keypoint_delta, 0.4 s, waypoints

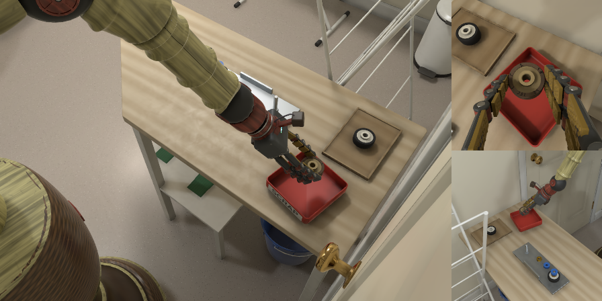R 171 824 508, 64 77 -6, -11 1 -99, 56. Camera 926, -3 83 56, 100 3 0

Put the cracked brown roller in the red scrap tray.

R503526492499500486501499510
